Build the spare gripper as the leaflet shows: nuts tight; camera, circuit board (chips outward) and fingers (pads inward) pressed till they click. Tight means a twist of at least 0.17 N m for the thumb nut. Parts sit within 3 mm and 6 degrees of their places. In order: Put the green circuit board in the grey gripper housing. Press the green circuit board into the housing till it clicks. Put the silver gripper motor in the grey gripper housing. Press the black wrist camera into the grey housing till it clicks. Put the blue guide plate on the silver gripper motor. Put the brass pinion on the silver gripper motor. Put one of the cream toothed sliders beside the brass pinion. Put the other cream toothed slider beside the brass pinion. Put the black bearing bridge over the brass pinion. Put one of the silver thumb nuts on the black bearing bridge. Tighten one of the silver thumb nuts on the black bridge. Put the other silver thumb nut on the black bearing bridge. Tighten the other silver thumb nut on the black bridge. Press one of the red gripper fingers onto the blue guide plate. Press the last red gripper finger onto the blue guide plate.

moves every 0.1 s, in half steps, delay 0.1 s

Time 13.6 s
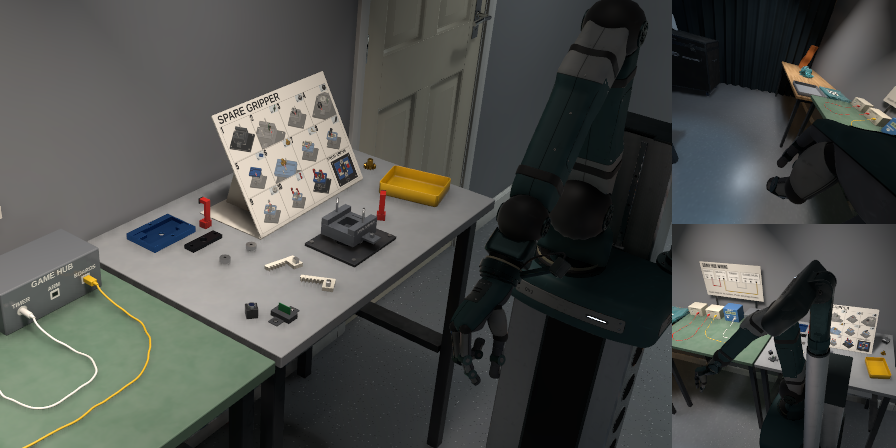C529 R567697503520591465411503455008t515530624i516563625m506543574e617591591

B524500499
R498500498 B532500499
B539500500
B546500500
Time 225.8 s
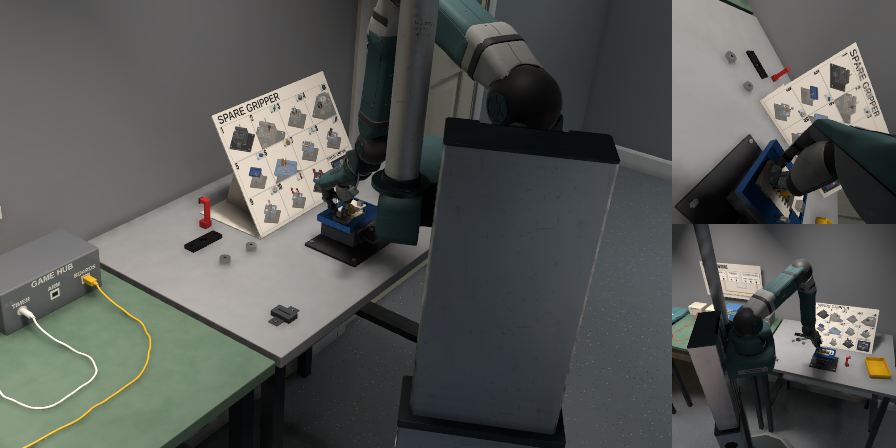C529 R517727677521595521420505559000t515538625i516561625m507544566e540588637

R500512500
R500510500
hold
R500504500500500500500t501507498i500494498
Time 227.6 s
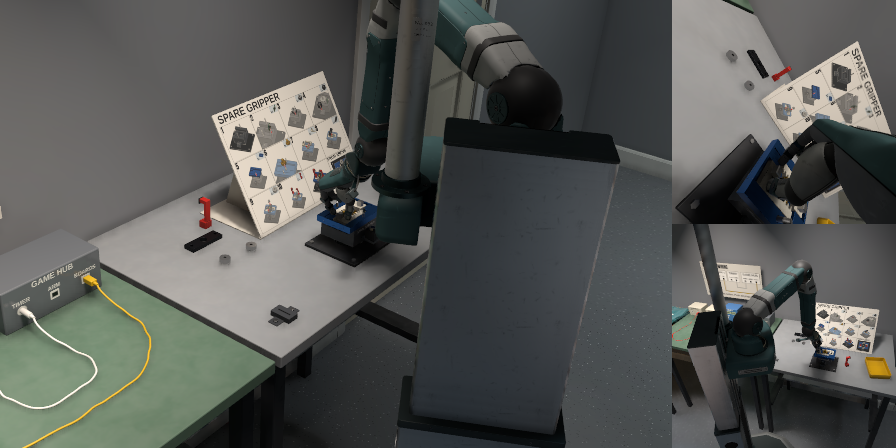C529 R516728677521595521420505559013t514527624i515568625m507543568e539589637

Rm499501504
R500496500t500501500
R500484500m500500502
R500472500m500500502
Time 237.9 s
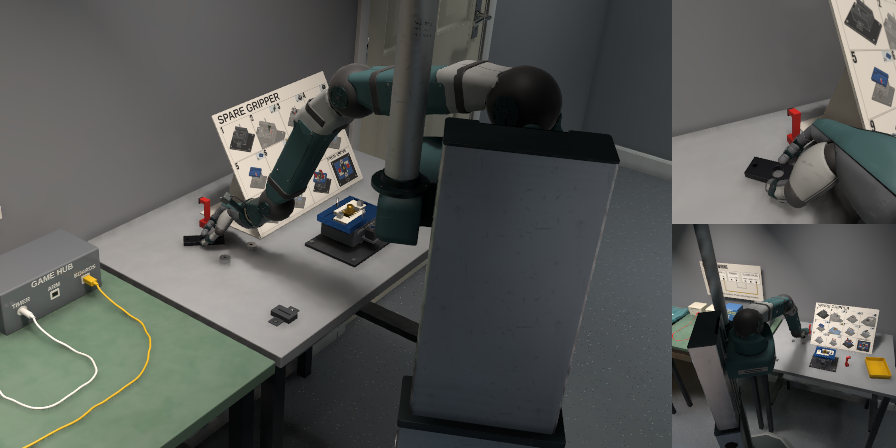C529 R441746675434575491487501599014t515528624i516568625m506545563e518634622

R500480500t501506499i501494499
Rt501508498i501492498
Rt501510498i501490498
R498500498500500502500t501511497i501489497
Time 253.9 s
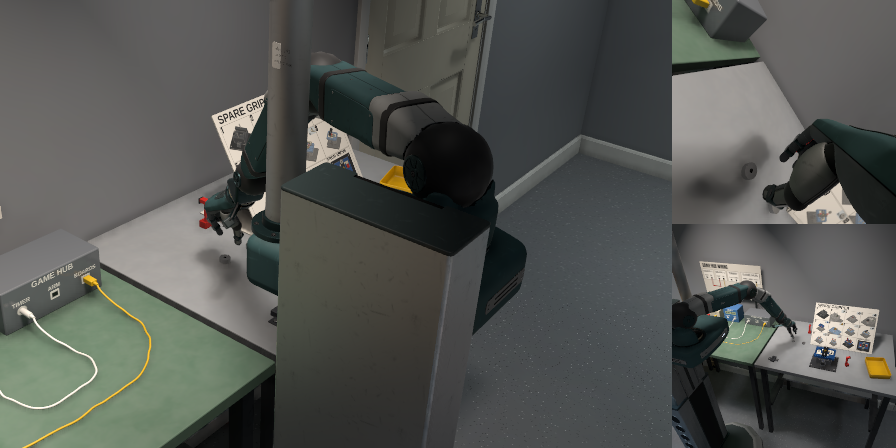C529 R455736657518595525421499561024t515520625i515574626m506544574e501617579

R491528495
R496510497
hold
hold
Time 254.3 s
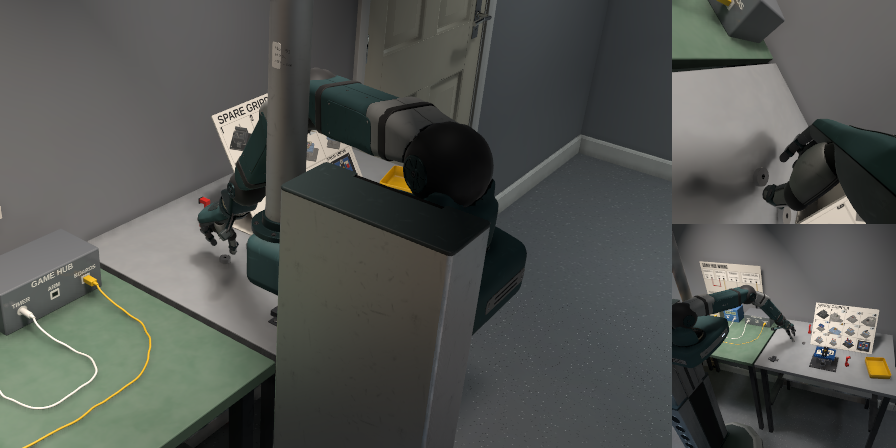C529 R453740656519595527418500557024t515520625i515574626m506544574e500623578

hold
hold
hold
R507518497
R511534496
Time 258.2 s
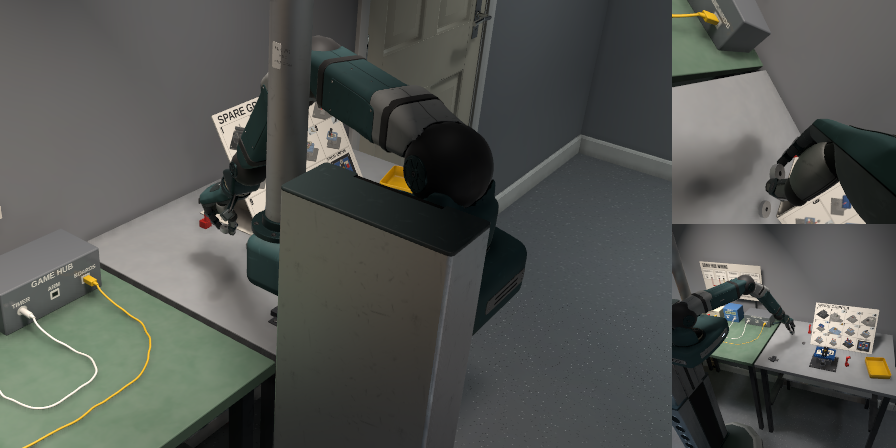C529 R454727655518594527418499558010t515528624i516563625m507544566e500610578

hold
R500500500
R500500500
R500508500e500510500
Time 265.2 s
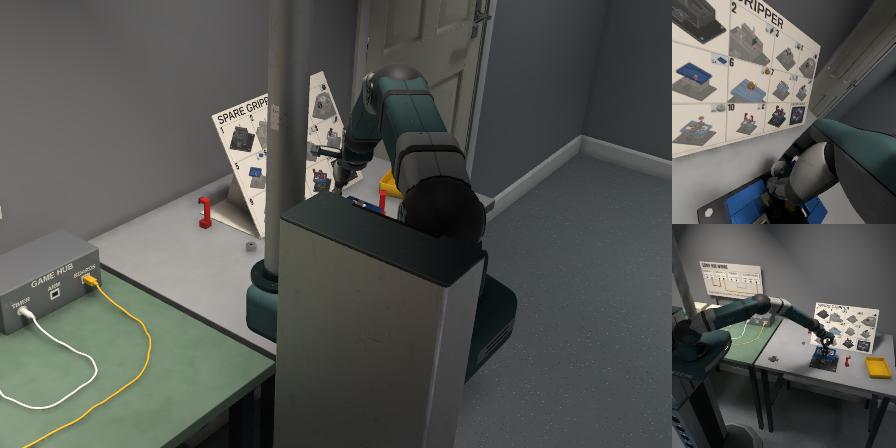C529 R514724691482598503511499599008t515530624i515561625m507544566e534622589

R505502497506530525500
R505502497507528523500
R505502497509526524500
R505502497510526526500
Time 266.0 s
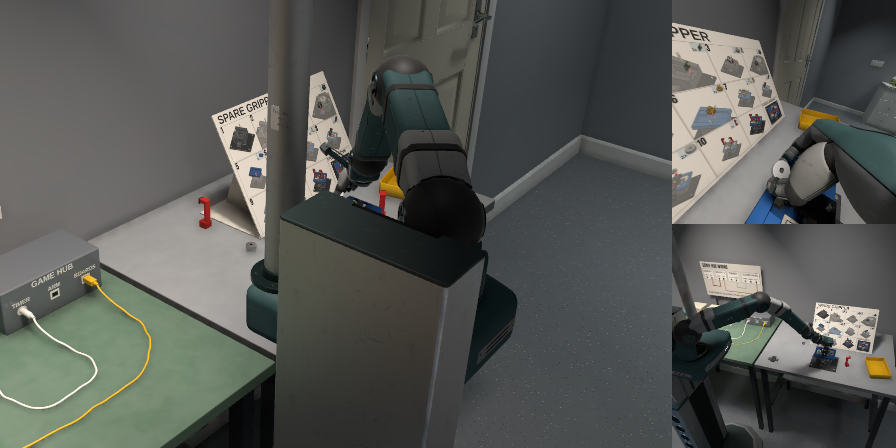C529 R515724691453584527549500587007t515530624i516561625m507544566e535619589

R503504496516518525500
R503504496512512516500t501504500
hold
hold
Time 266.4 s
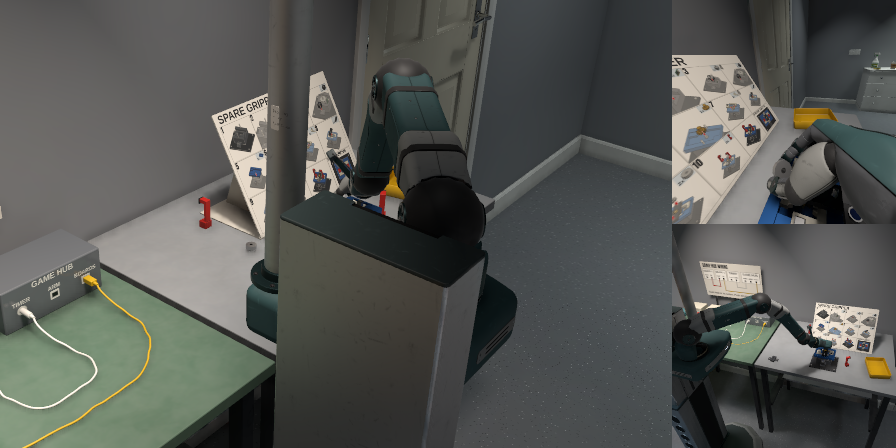C529 R515725691444572541560500580005t515531624i516559625m507544566e535621589

Rt500504499i500497499
Ri500496499
hold
hold
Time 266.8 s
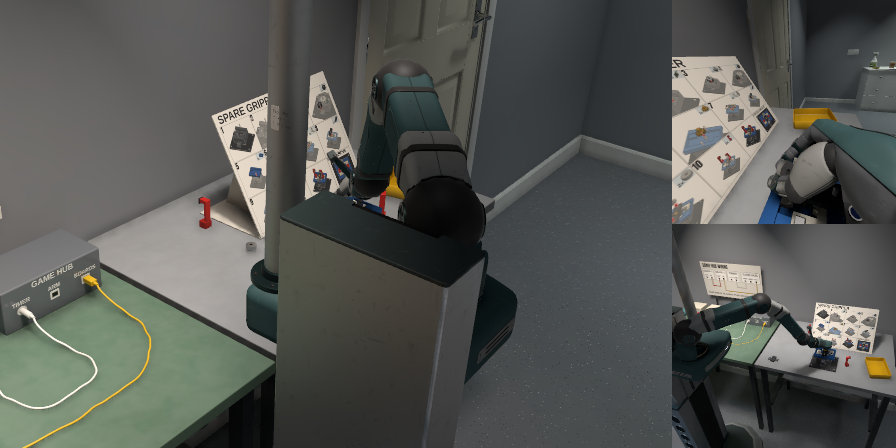C529 R515725691444572541560500580001t516534623i516556624m507544566e535621589

R500500502t500502499i500498499
Rt500503499i500497499m500500499
Rt500504499i500496499m500500498
Rt500504499i501496498
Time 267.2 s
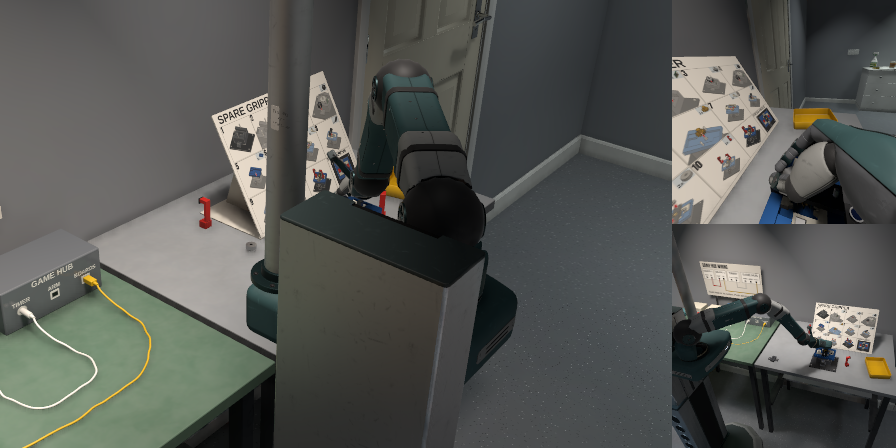C529 R515725691444572541560500580000t516537622i517554624m507545566e535621589

Rt500504499i501495498m500500498
Rt501504499
Rt500502500i500498500
Rt500499500i500502500m500500501
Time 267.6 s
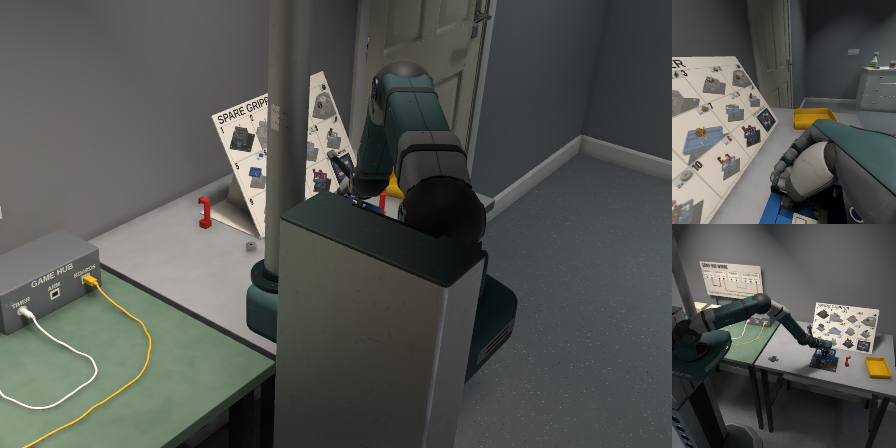C529 R515725691444572541560500580000t516540622i517552623m507545563e535621589

Rt500491502i499510502m499499505
Rt499484502i498518502m499499509
Rt499485502i498517502m500499505
Rm500500502
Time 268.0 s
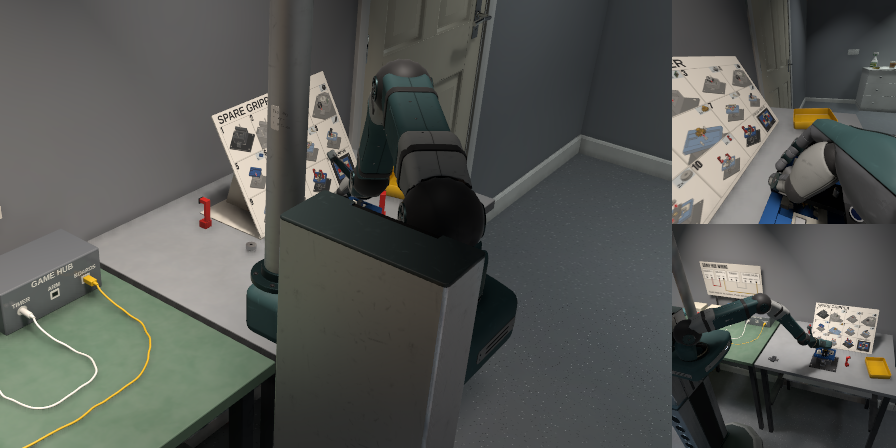C529 R515725691444572541560500580005t516532624i516561625m506543568e535621589

Rm500500502
Rm500499503
Rm500500502
Rm500500502
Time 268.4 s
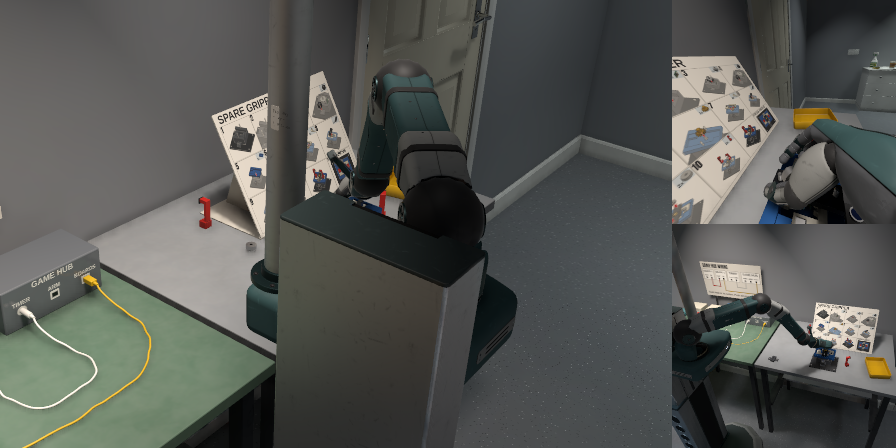C529 R515725691444572541560500580020t515523624i515571625m506543573e535621589

hold
R502498498493494491500m500501502
R502496498487488482500
R502494502484482475500
R500496502484480473500
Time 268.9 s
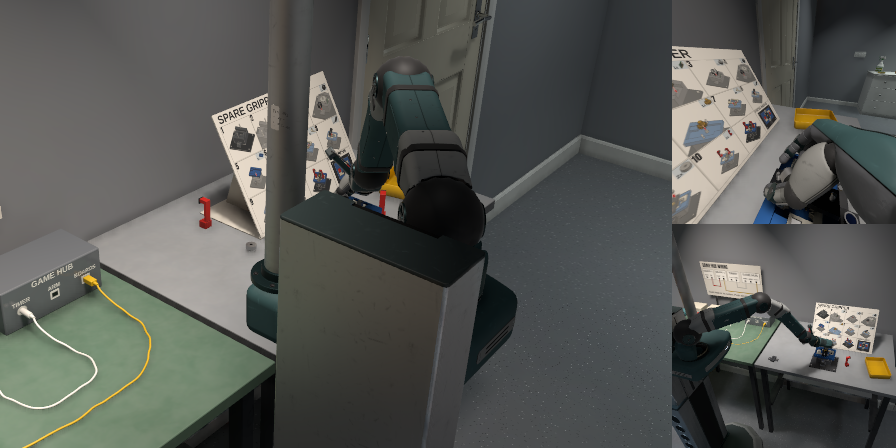C529 R515725691448578534555500583020t515522624i515572625m506544574e535620589

R497496504486478474500
R497498504486476474500
R497498504488474474500
R495498503490474476500
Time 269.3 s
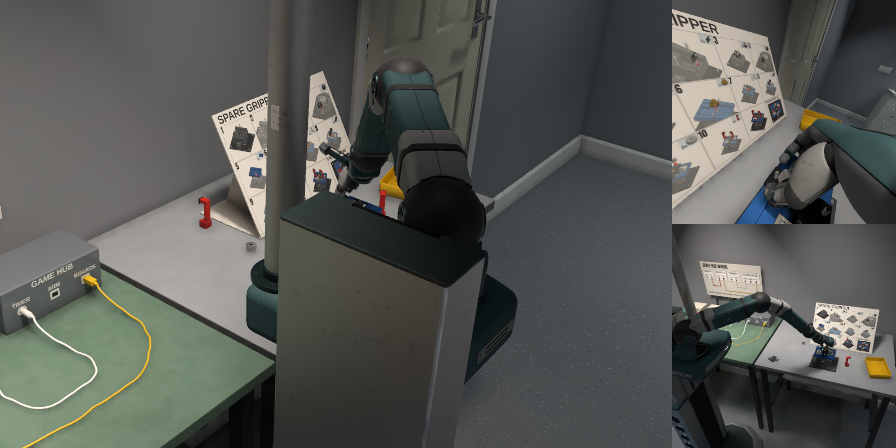C529 R516725691460590517540500592020t515523624i515572625m506544575e535620589

R495498503491474476500
R496498501493472477500
R496496501495472477500
R495496503495470477500
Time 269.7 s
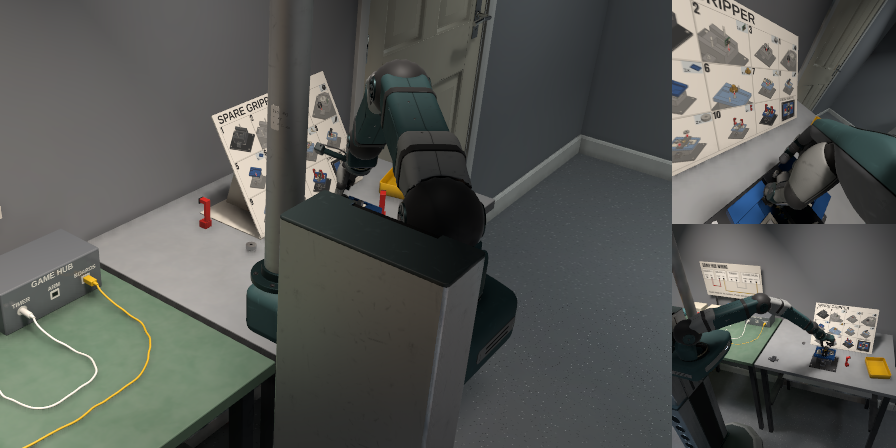C529 R515725691474596506522500598020t515523624i515572625m506544575e534621589

R496498501497470477500
R496500501499470478500
R496500499499470478500
R496500499501470478500
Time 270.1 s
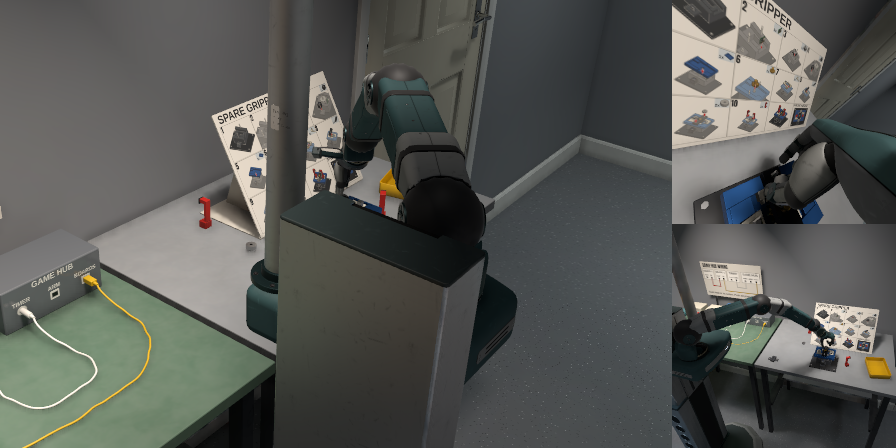C529 R515724691490600501500499600020t515523624i515572625m506544575e534623589

R496498499501468478500
R496498499503468478500
R496500499505470479500
R496500499505470479500
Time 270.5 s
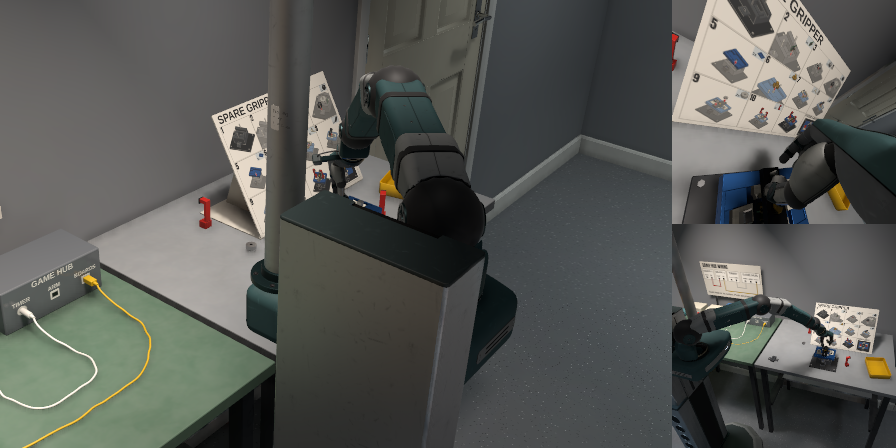C529 R515724691506600502477500597020t515523624i515572625m506544575e532624589

R496500497507470479500
R496500497509470479500
R496500497509470479500
R497500495512470477500
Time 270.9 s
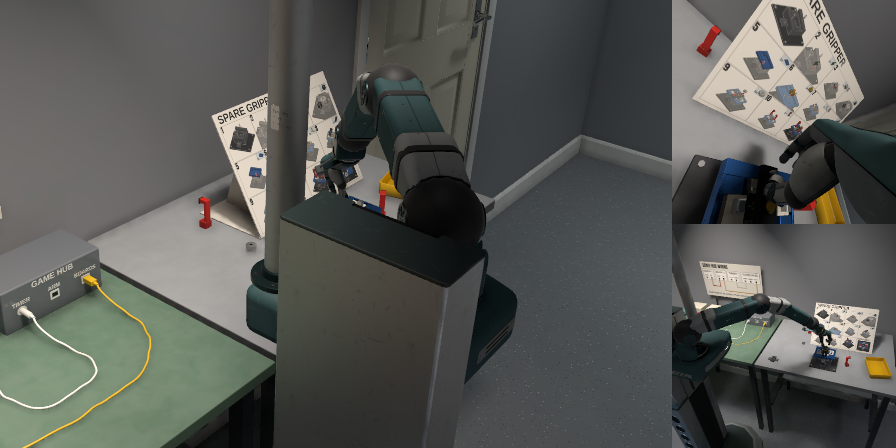C529 R515724691520597511457499590020t515523624i515572625m506544575e531623589

R497502495514472478500
R497502495513472480500
R497502495515474480500
R499500496517474480500
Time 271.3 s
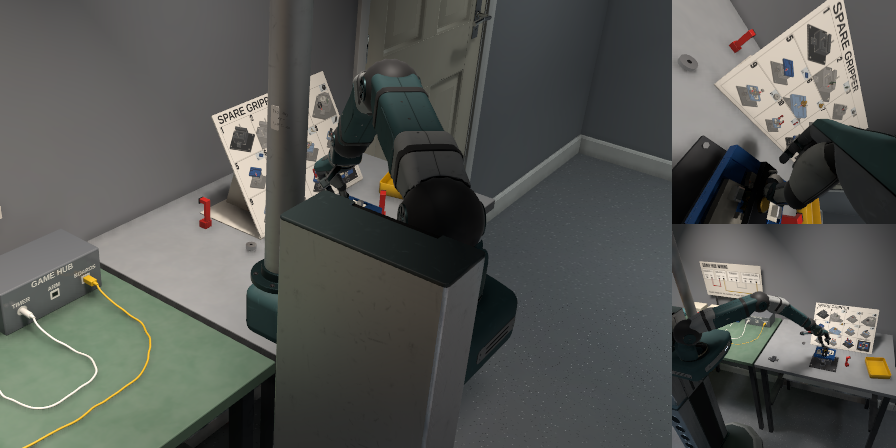C529 R514724691532592525439499579020t515522624i515572625m506544575e530621589

R501500496512482486500
R500500498
hold
Rt500504500i500497500
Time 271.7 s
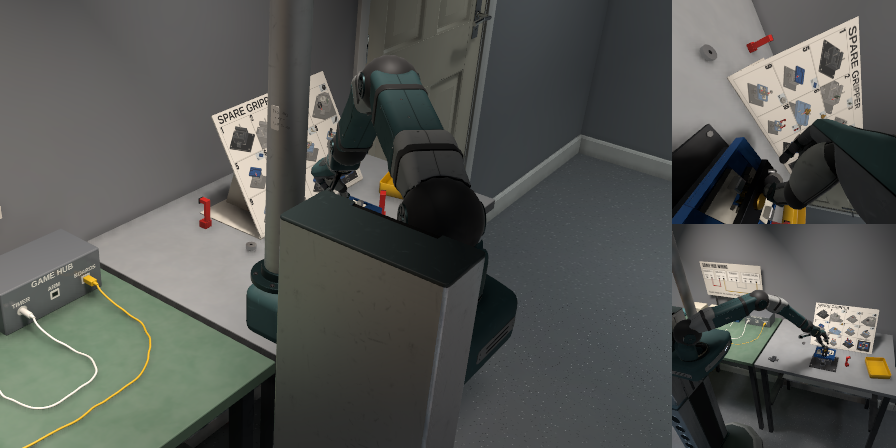C529 R514724691536587535431500572020t515522624i515572625m506544575e530619588

Rt500505500i500495500
Rt500505500
Rt500505500i500495500
Rt500505500i500495500
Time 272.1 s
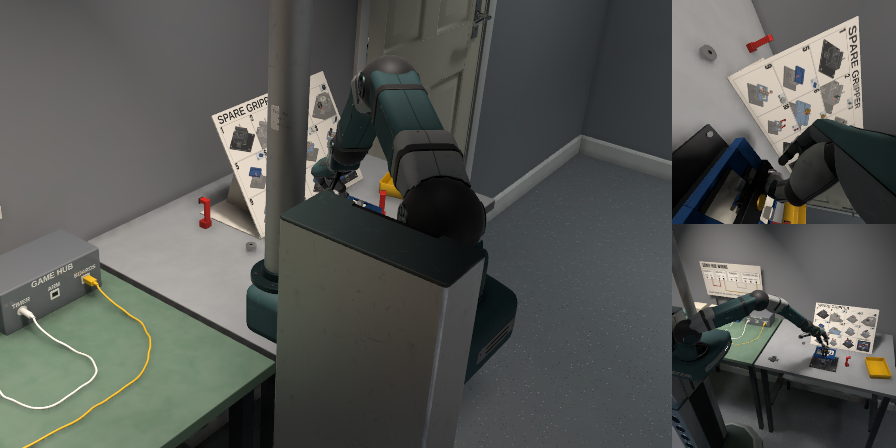C529 R514724691536587535431500573014t515527625i515567625m506544575e530620588

Rt500499500i500495500
Rt500499500i500495500
Ri500495500
Ri501495500
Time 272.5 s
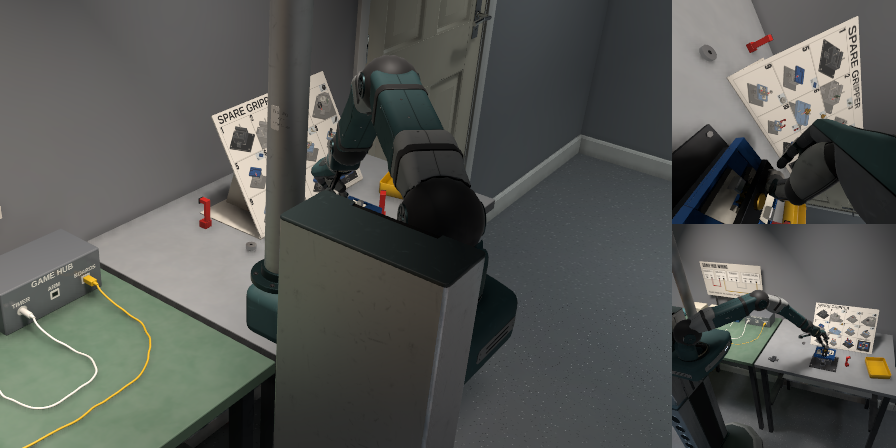C529 R514724691536587535431500573010t515527625i515561626m506544575e530620588

Ri501494500
Ri501495500
Ri500495500
Rt500503499i500498499
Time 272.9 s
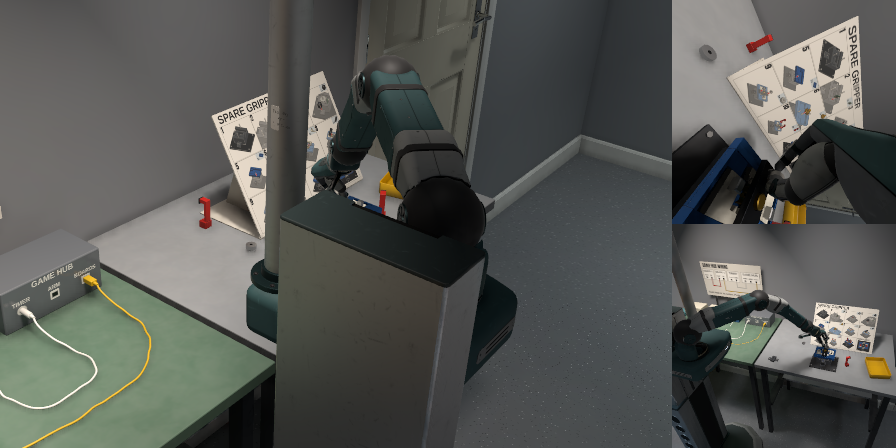C529 R514724691536587535431500573007t515527625i516556626m506544575e530620588

Rt501507499i501494498m500500498
Rt501511497i501491496m500500497
Rt501508498i501493497m500500497
Rt501506499i501494498m500500497
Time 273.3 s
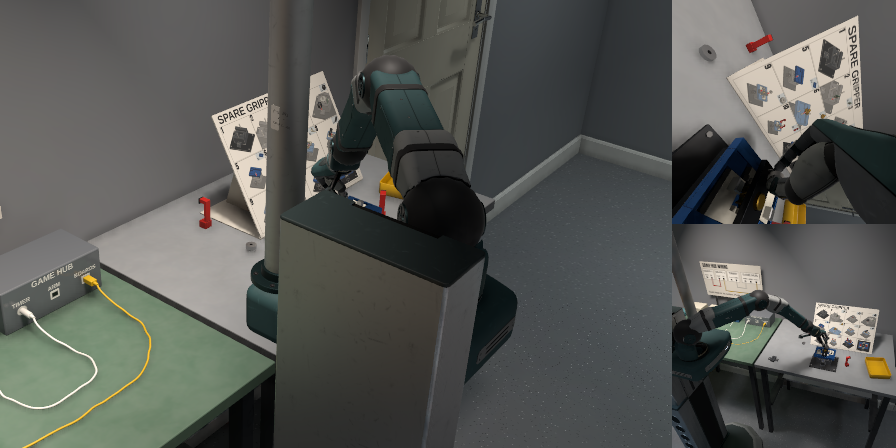C529 R514724691536587535431499573004t515530624i516554625m506544572e530620588

Rm500500497
Rm500500497
R502502500495508507500m500500497
R502500502488518514500
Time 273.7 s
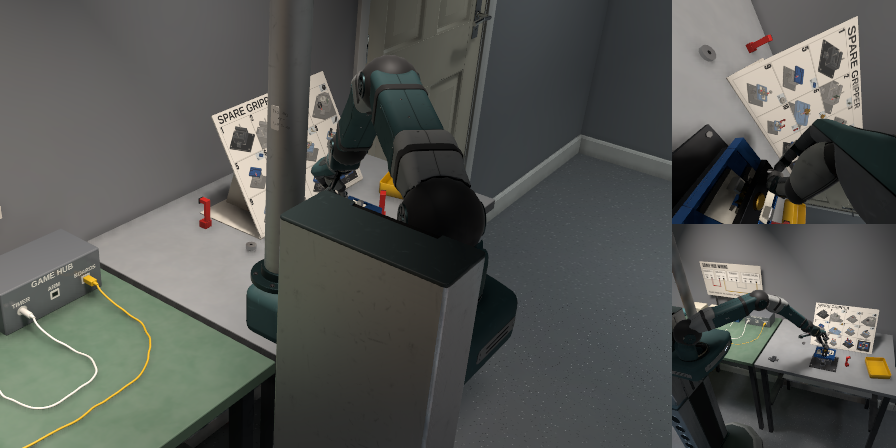C529 R514724691536587534432499573004t515530624i516554625m506544569e530619588

R503500505483524520500
R503500505483528522500
R503500505486528522500
R504502503486528522500
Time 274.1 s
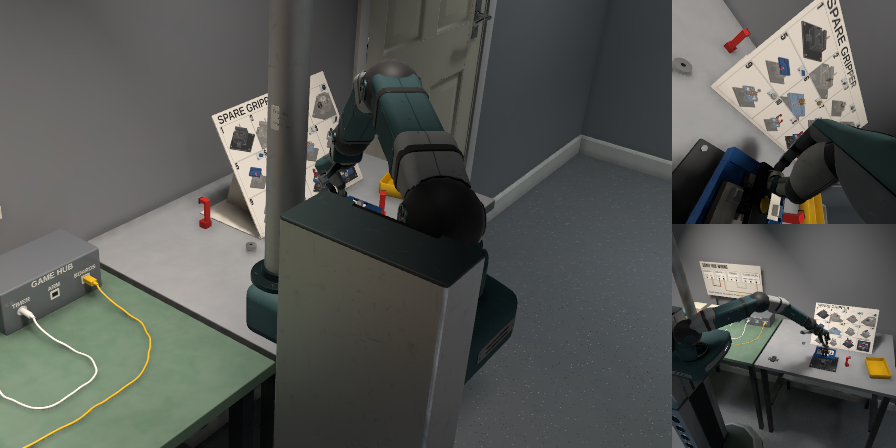C529 R514724691527594518446499584003t515530624i516554625m507544567e530621589

R504502503488530523500
R504502503490530523500
R504502501491530521500
R504502501493530521500
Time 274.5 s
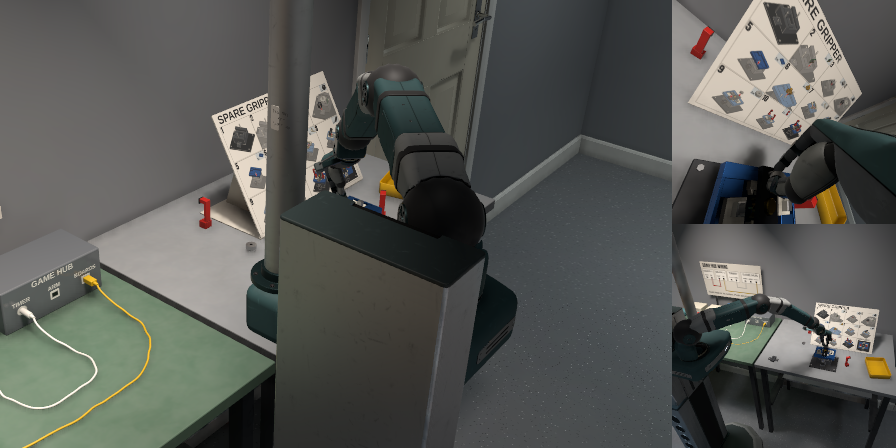C529 R515724691515599506465499594003t514530624i516553625m507544567e532623589

R504502501495532521500
R504502501495532521500
R506502501497532522500
R506504499499532522500
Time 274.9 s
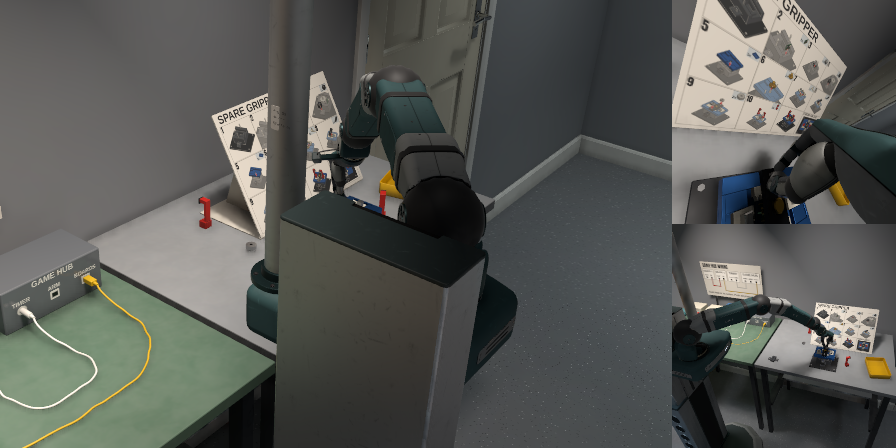C529 R515724691500600500487500599003t514531624i516553625m507544567e533624589

R504504499499532522500
R504504499501530522500
R504504499503530523500
R505504497503530523500
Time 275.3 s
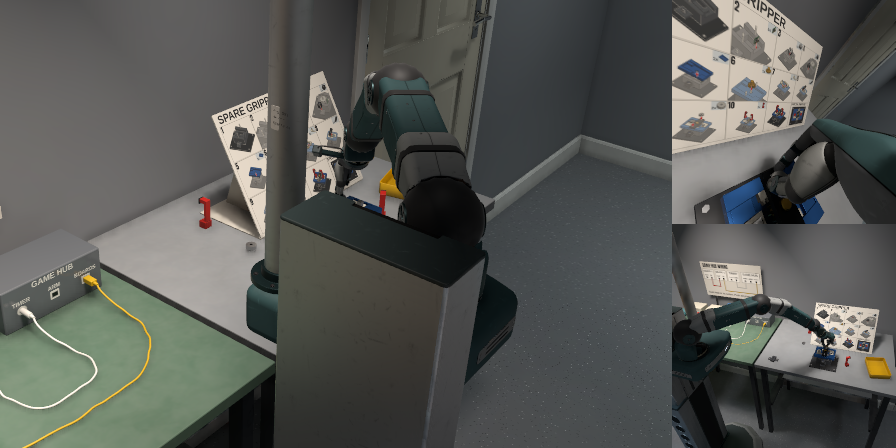C529 R515724691484599502509500600003t514531624i516553625m507544567e534623589

R505504497504530525500t502506498i501497499
R505504497504530525500
R505504497507528523500
R503506496509526524500
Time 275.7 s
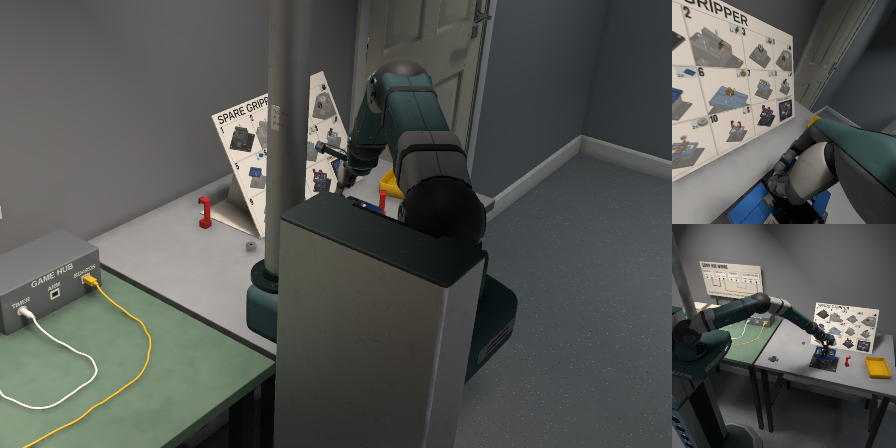C529 R515724691468594510530500595002t515532624i517553625m507544567e535621589

R503506496510526524500i500495498m500500499
R503506496512526526500
R505506495514524526500
R505506495514522526500t501508498i501494498m500500498
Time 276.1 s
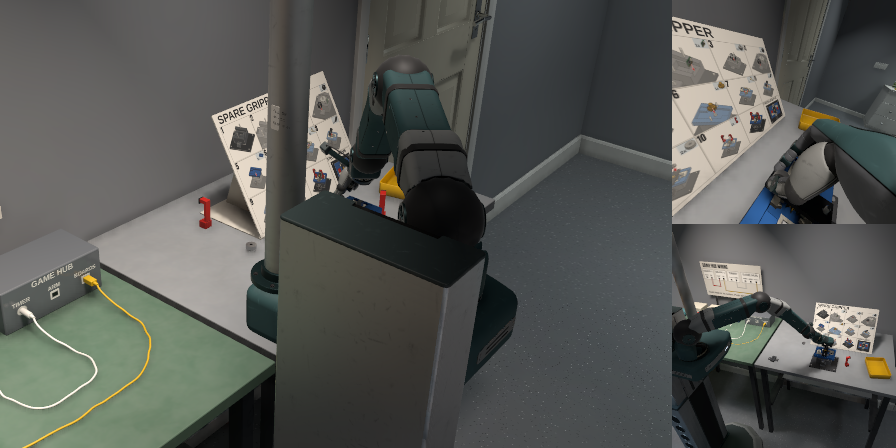C529 R515724691455586524547500588002t515531624i517553625m507544567e535619589

R503506494516520527500
R503506494516520525500t501510498i501493498m500501497
R503506496511512518500
hold
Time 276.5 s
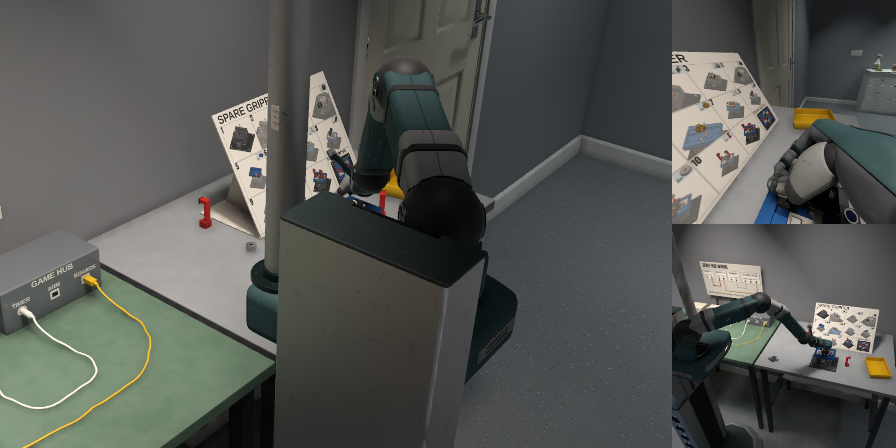C529 R516724691445573540559501581002t515532624i517553625m507545564e535620589

R500504500502502502500
hold
hold
R500494500
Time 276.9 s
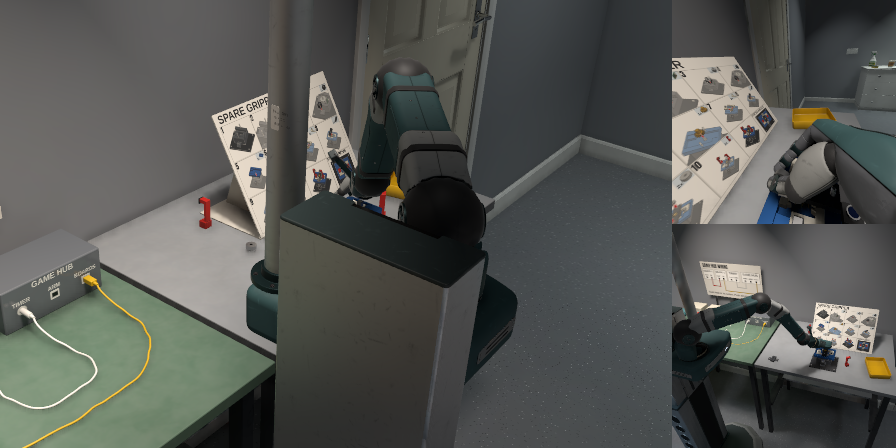C529 R516724691444572542560501580002t515532624i517552625m507545563e535620589

R502484500
R502476502t501507498m500500499
R500472500t501504499i500496499
R500470500t501503499i500497499m500499501
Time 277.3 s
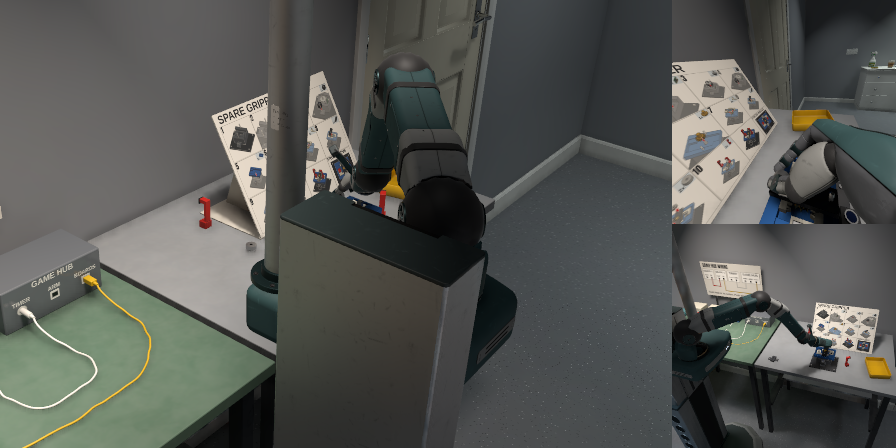C529 R516721691444572541560501580002t515532624i516553625m507545563e536618589

R500474500m500499503
R500482500
Rt501505499i501496499m500500502
hold
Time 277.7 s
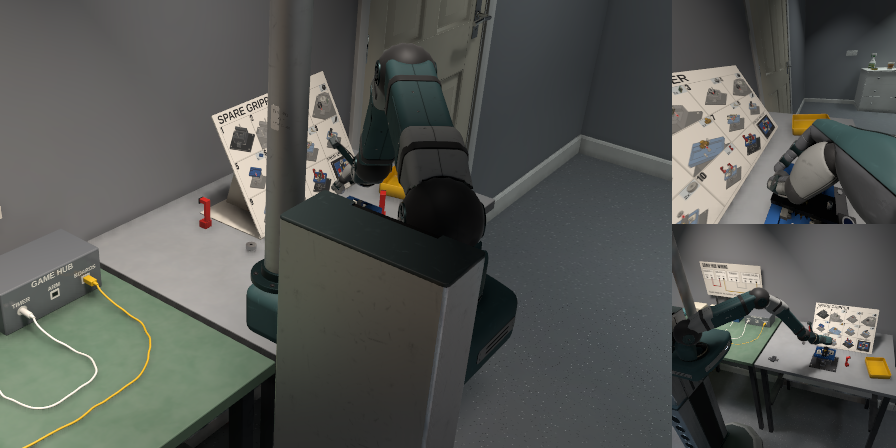C529 R516717691444572542560501580002t515532624i516553625m507544565e536614588

hold
hold
hold
hold
R488500476497492491500
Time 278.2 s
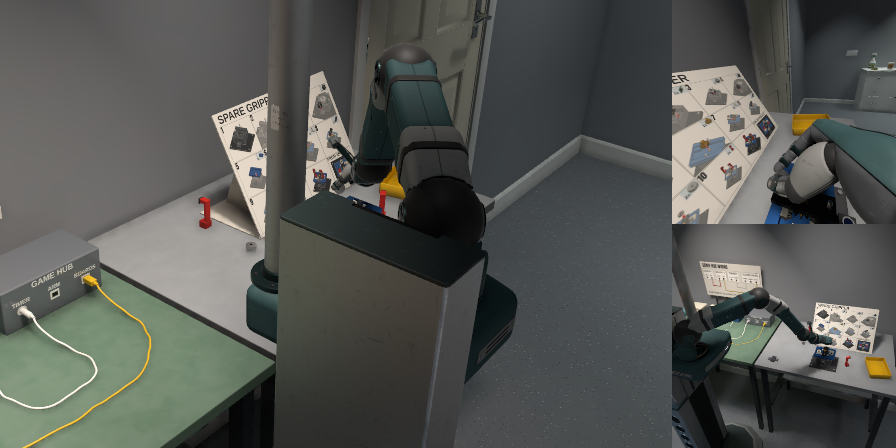C529 R516717691444572541560501580002t515532624i517553626m507544566e536614588

R473498453495484483500
R463496438493478479500
R460496433491474476500m500500501
R460500433492472474500t501506499i500494498
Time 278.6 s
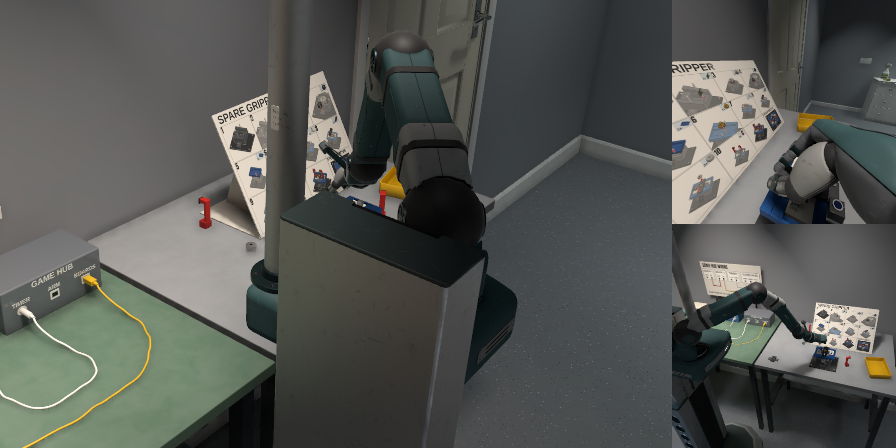C529 R511717681448579532550497586002t515532624i517553626m507544566e534608586

R459504435491472476500m500500499
R459510435491472476500t501508498i501492497m500500498
R461516439493472477500t501509497m500500497
R462528442493472479500t501508498m500501498
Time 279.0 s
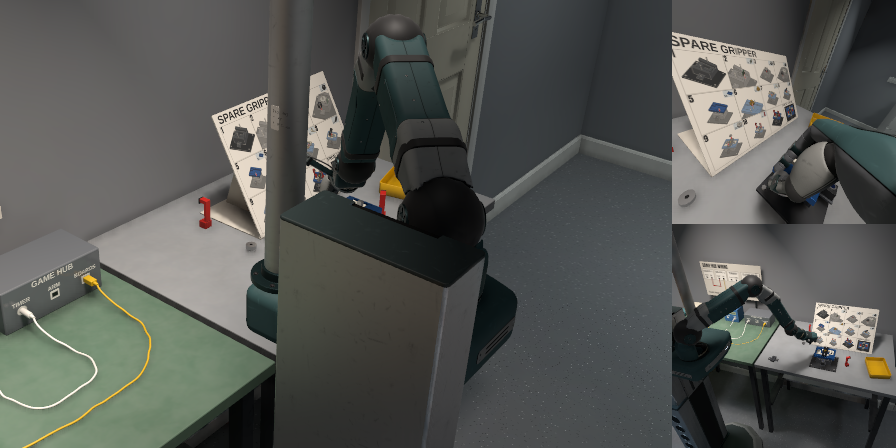C529 R503718667458589519531495595001t515532624i516553625m507544565e530601582

R464536444493472479500t501507498i501495498
R464540446493472479500t501504499i500496499
R466542446493470479500m500499502
R466544446493470479500i501496499
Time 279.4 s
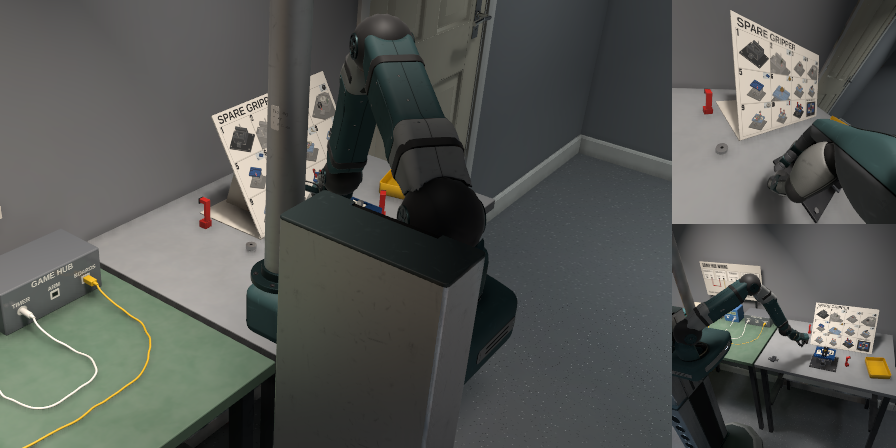C529 R497726655470595508510495599002t515532624i516553626m507545564e525601581

R467544448495470481500m500499502
R469548453495472483500
R472550457496476485500
R482550473497484491500
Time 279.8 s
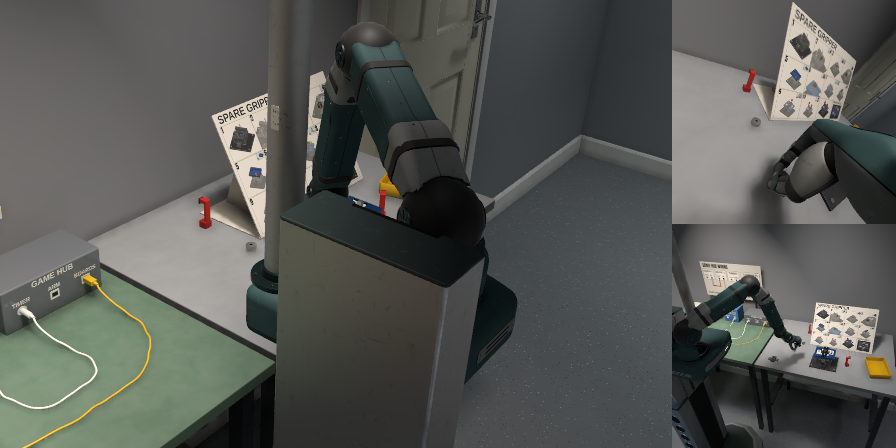C529 R491736644483599499489499599001t515532624i517553626m507544566e520604581

R492542489
R498526498
R500510500500500500500
R500500500
